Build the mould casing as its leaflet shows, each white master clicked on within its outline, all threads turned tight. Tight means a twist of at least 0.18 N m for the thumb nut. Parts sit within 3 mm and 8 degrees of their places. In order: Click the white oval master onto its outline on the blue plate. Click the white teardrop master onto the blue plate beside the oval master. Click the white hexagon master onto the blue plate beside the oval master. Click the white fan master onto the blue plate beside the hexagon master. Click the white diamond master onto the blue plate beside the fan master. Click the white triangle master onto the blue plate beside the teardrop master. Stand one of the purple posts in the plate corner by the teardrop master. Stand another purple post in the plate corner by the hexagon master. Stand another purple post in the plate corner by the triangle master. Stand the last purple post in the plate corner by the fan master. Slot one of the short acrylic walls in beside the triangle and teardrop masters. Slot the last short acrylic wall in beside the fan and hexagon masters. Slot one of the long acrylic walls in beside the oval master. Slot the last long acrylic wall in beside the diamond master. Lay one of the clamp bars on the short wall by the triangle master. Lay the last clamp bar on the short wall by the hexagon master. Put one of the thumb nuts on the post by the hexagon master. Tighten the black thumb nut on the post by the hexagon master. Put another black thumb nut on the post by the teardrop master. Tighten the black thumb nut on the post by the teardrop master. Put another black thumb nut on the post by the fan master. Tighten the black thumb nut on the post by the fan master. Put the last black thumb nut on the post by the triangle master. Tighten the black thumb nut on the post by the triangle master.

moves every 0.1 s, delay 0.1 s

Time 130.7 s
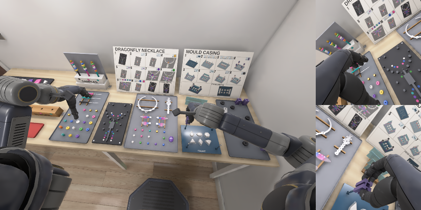C554 R540636328499600500509500600017t515530624i524562626m506562626r490542556l478542551e611594271 L417610328500600499492499400096t515512623i521394624m504394625r487393622l472396602e391606246

R500528498
R500530498e498509493
R501527499e498507494
R501520499e498506495
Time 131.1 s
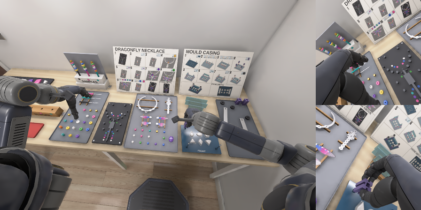C554 R540646328498600502508498600017t515530624i524562626m506562626r490542556l478542551e611599267 L417610328500600499492500400096t515512623i521394624m504394625r487393622l472396602e391607246

R500513499e498504497
R500506499
hold
hold
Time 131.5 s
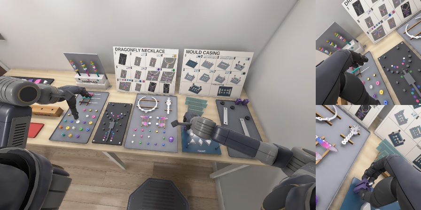C554 R540654328498600502508498600017t515530624i524562626m506562626r490542556l478542551e610601265 L417610328500600499492499400096t515512623i521394624m504394625r487393622l472396602e391607246

R500500499t501507499i499496499m500496499
Rt499500500i500499500m500499500
Rt500499500i500502500m500502500
Rt500498500i500503500m500503500
Rt500497500i500504500m500504500
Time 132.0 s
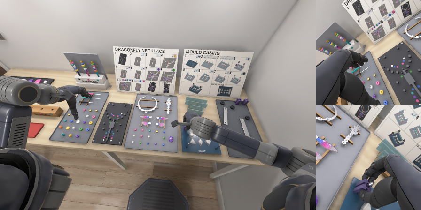C554 R540654328498600502508498600021t515528625i524563626m506564626r490542556l478542551e610601265 L417610328500600499492499400096t515512623i521394624m504394625r487393622l472396602e391607246

Rt500495500i500506500m500505500r500499502l500499501
Rt500497500r500499504l501498505
Ri500502500l500499503
Rr500499506l501498504
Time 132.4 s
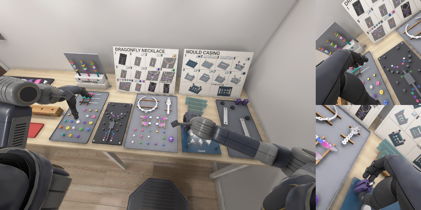C554 R540654328498600502508498600030t515524625i524569626m507569626r490541559l478540554e610601265 L417610328500600499492499400096t515512623i521394624m504394625r487393622l472396602e391607246

Rl501498503
R501493499r500499505
R502482499r500500502l500500502
R508475503t500499500i499501500r500500502
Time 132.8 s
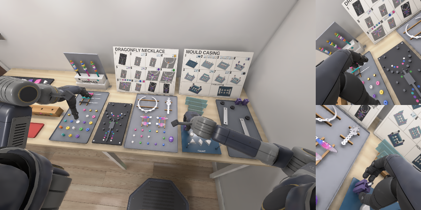C554 R540652328498600502508498600030t515524625i524569626m507569626r490540565l479538558e610601265 L417610328500600499492499400096t515512623i521394624m504394625r487393622l472396602e391607246

R518474508500500499500l500500501
R529480514500500498500l500500501e515479496
R540490520500499498500e517478490
R548497524499499498500e517480485
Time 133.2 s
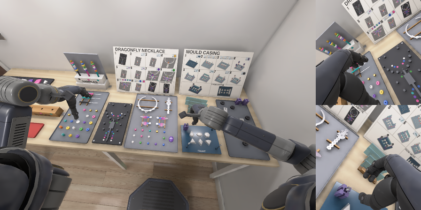C554 R549643333500600502508498600031t514524625i523570626m507569626r490540566l478539559e615594265 L417610328500600499492500400096t515512623i521394624m504394625r487393622l472396602e391607246

R551501525500499498500e514482485
R552503526500499497500
R553504526500500497500
R552504526500500498500
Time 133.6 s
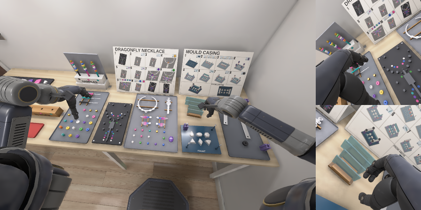C554 R572643345504600501506499600031t514523625i523570626m507569626r490540566l478539559e621586259 L417610328500600499492500400096t515512623i521394624m504394625r487393622l472396602e391607246

R552504525500499497500e504486502
R552503525500499497500e503486505
R552503526500499497500e500490508
R551504526501499497500e498494511
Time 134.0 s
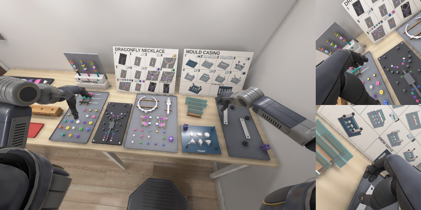C554 R595645357508600500505500600031t514523625i523570626m507569626r490540566l478539559e623580259 L417610328500600500492500400096t515512623i521394624m504394625r487393622l472396602e391607246

R550504525501499497500e496496514
R550503524500499497500
R550503525500499497500
R547504524500500497500
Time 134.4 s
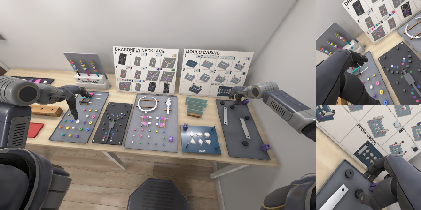C554 R618647368512599500503500600031t514523625i523570626m507569626r490540566l478539559e621578265 L417610328500600500492500400096t515512623i521394624m504394625r487393622l472396602e390606246

R542504521500500497500
R529502513
R512501504
R502500500
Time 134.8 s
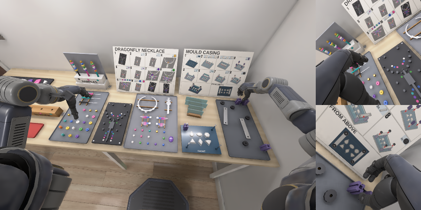C554 R633648376514599499503500600031t514523625i523570626m507569626r490540566l478539559e615581275 L417610328500600499492499400096t515512623i521394624m504394625r487393622l472396602e390606245

hold
hold
R499509498501500499500
R499517498501501499500
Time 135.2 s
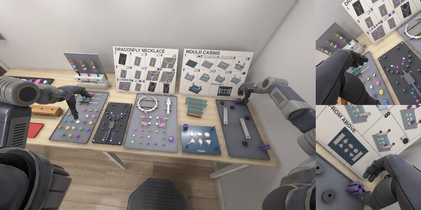C554 R633648377514599500503500600031t514523625i523570626m507569626r490540566l478539559e614581276 L417610328500600500492500400096t515512623i521394624m504394625r487393622l472396602e390607245

R499517498e495505505
R499512499e495504505
R499507499500500499500e496503504
hold
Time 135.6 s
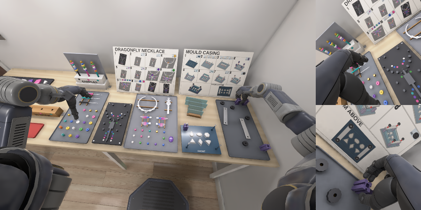C554 R633656376515599500504499600031t514523625i523570626m507569626r490540566l478539559e613584276 L417610328500600499492499400096t515512623i521394624m504394625r487393622l472396602e391607245

hold
Rt501505500i500494500m500494500
Rt501506500i500493500
Rt500506500i500493500m500494500
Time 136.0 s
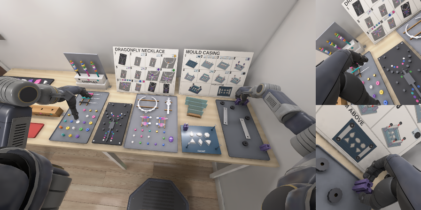C554 R633656376516599500504499600026t515526625i523567626m507566626r490540566l478539559e612584276 L417610328500600499492499400096t515512623i521394624m504394625r487393622l472396602e391607245

Rt500505500i500493499m500493499
Rt500500499i500497499m500493499
Rt501505498i500496498m500497498
Rt501513497i499495499m499497498r500500497l501501498
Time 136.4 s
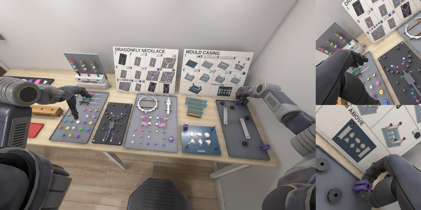C554 R633656377516599500504499600019t515527625i524562626m507561626r490540566l478539559e612584276 L417610328500600499492499400096t515512623i521394624m504394625r487393622l472396602e391607245

Rt501518495i499494498m499496497l501501497
Rr500500497
Rt501515496i499491497m500493497r500500497l501501498
Rm500492497r500500497l501501498
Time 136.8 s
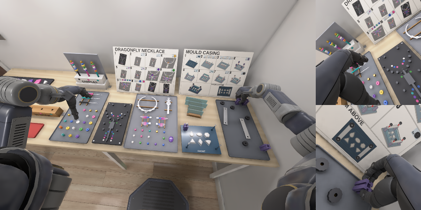C554 R633656376516599500504499600017t515530624i524562626m506562625r490540563l479540556e612584276 L417610328500600499492499400096t515512623i521394624m504394625r487393622l472396602e391607245

Rl500500498
Ri499492498r500500497l500500498
hold
Rt502515496r500501497l500501498
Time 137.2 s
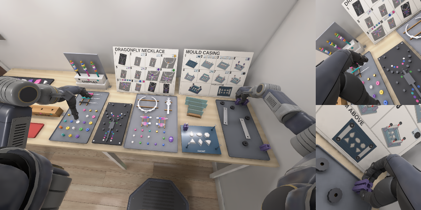C554 R633656376516599500504499600017t515530624i524561626m506562625r490540560l479540554e612584276 L417610328500600499492499400096t515512623i521394624m504394625r487393622l472396602e391607245

R499498499
hold
Rr500501498l500501498
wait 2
R492490493m499493498r500502499
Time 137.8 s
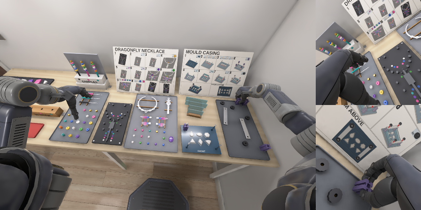C554 R633656377516599500504499600017t515529624i524561626m506562625r490541556l478542551e612584276 L417610328500600499492499400096t515512623i521394624m504394625r487393622l472396602e391607245

R484481485
R473478474
R464481466500501501500
R458484462e517486469
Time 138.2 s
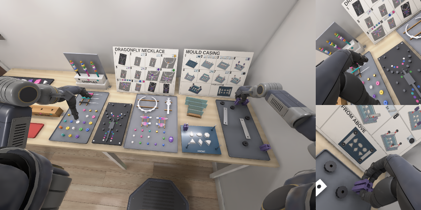C554 R626650370516599500504499600017t515530624i524561626m506562626r490543555l478542551e619580268 L417610328500600499492499400096t515512623i521394624m504394625r487393622l472396602e391607245

R456485461
R457487461
R458487462
R457487461e504499482
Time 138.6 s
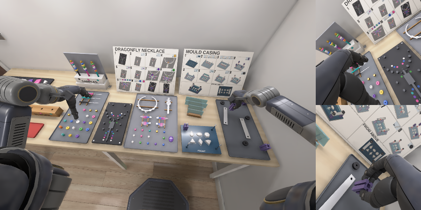C554 R608643354516599501505498600017t515530624i524561626m506562626r490543555l478542551e625576255 L417610328500600499492499400096t515512623i521394624m504394625r487393622l472396602e390606246

R456487460e503499485
R457487460e501501489
R458489462499501500500e500504494
R462493467e499508498
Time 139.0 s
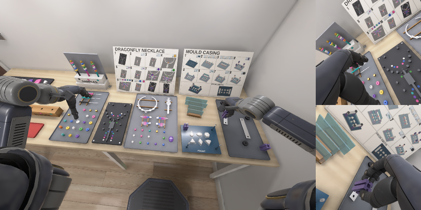C554 R590637337516599501505498600017t515530624i524561626m506562626r490543555l478542551e627576247 L417610328500600499492499400096t515512623i521394624m504394625r487393622l472396602e391607246

R470497473e498508501
R483500484e499504502
hold
hold
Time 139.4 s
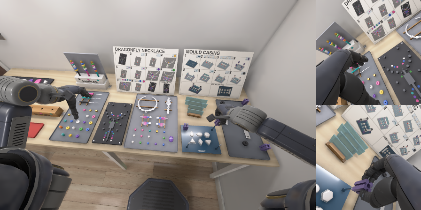C554 R577635325516599500506499600017t515530624i524561626m506562626r490543555l478542551e627579246 L417610328500600499492499400096t515512623i521394624m504394625r487393622l472396602e391607246

hold
R500499499
hold
R500502500
R500507501500499501500
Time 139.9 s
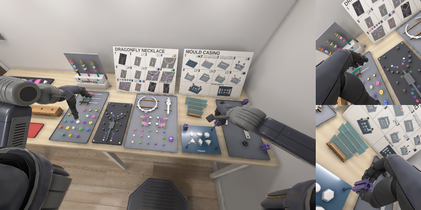C554 R577635325516599500506499600017t515530624i524561626m506562626r490543555l478542551e626579246 L417610328500600499492499400096t515512623i521394624m504394625r487393622l472396602e391607246

R500515501
R501524500
R500529499i498491497m500493497
R500529498e495515498
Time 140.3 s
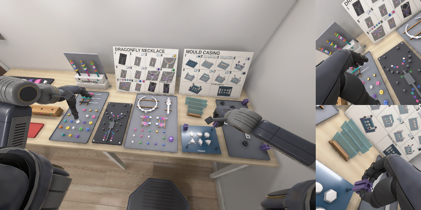C554 R577641326515599500505499600017t515530624i524561626m506562626r490543555l478542551e625582245 L417610328500600499492499400096t515512623i521394624m504394625r487393622l472396602e391607246

R500524498e496511499
R500517499e497509498
R500510499e497506500
Re499502500
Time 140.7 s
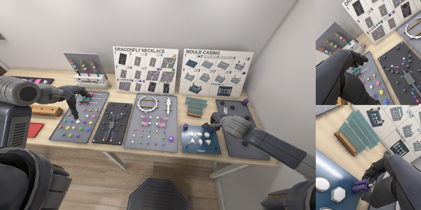C554 R577653326515599500505499600017t515529624i523561626m506561626r490543555l478542551e624588244 L417610328500600499492499400096t515512623i521394624m504394625r487393622l472396602e391606246

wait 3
Rt501511497i499494498m500495498
Rt500504499i500498499m500498499
Rt500499500i500501500m500501500
Rt500498500i500502500m500502500
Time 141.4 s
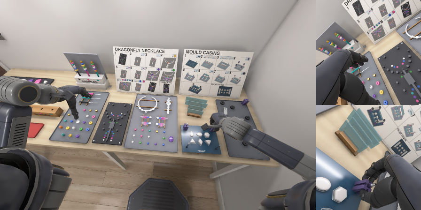C554 R577654326515599500505499600018t515529624i523562626m506562626r490543555l478542551e623589244 L417610328500600499492499400096t515512623i521394624m504394625r487393622l472396602e391607246

Rt500497500i500503500m500503500
Rt500496500i500504500m500504500
Rt500496500i500506500m500506500r500498504l500498504
Rt500499500i500504500m500504500r500499503l500499503
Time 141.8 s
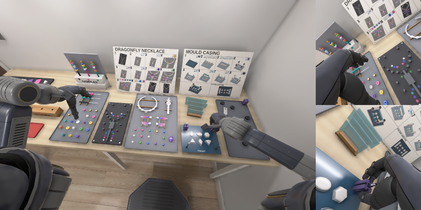C554 R577654326515599500505499600026t515525624i523566626m506566626r490543556l478542551e623589244 L417610328500600499492499400096t515512623i521394624m504394625r487393622l472396602e391607246

Rr500498507l501498506
Rr500499504l501499503
R501498499l500500502
R503489498r500500502l500500502
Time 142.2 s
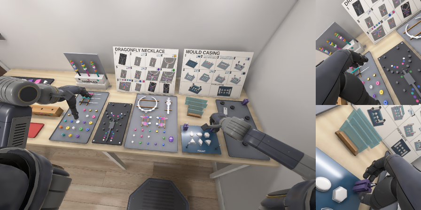C554 R577654326515599500505499600030t515525624i523569626m506569626r490541562l479539556e623589244 L417610328500600499492499400096t515512623i521394624m504394625r487393622l472396602e391607246

R508480496t500499500i500501500m500501500
R519477491500501500500r500500502
R530481486r500500502l500500502e510474472
R540490482e507473464
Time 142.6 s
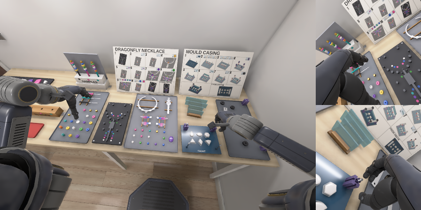C554 R583646323515599500506499600031t515524624i523570626m506570626r490541564l478539558e626583240 L417610328500600499492499400096t515512623i521394624m504394625r487393622l472396602e391607246

R547498479500501500500r500500502e503475459
R549502478e500474461
R548504479500501500500e499472467
R549504479
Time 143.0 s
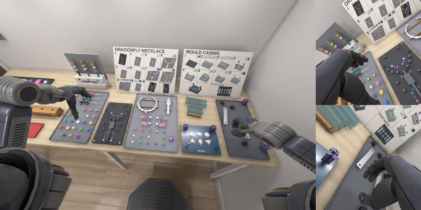C554 R604646315515599499507499600031t515524624i523570626m506570626r490541566l478540559e627572223 L417610328500600500492500400096t515512623i521394624m504394625r487393622l472396602e391607246

R550504478500501500500
R550504478
R548505478500501500500
R543504480e499459510
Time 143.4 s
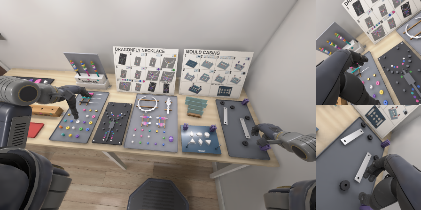C554 R626647306515599499508500600031t515524624i523570626m506570626r490541566l478540559e626558214 L417610328500600499492500400096t515512623i521394624m504394625r487393622l472396602e390606246

R535502485500501500500e500457524
R521500492e500473520
R507499497e500492508
hold
